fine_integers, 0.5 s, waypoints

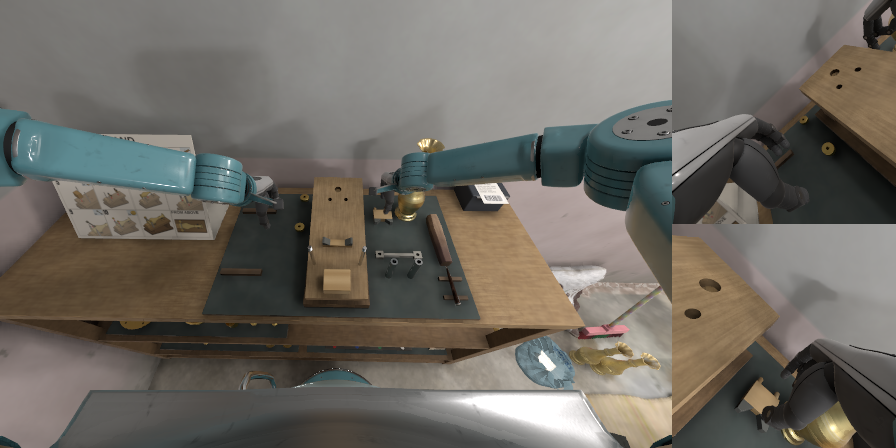R 597 -148 84, -1 2 -100, 100 1 -1, 30, tips 15 16 124, 15 78 125, 6 43 74. L 499 167 152, 0 0 -100, -100 1 0, 60, tips 15 -9 124, 24 -84 125, 6 -84 125. Base. Head 0 52. Camera 129 0 580, 61 0 -79, 0 -100 0
59699,-14761,8429,-21935,-22212,-36,3029,1533,1557,12427,1541,7838,12528,622,4334,7437,49880,16670,15247,-22066,22362,37,5990,1486,-923,12424,2400,-8431,12531,609,-8394,12520,0,0,0,-8,9091

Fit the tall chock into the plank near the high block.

60044,-15270,2489,-22452,-21954,58,3034,1535,1549,12426,1543,7823,12527,623,4331,7482,49833,16641,15298,-22058,22363,34,5948,1479,-926,12424,2406,-8451,12531,622,-8373,12522,-10,-1,-1,-10,9087
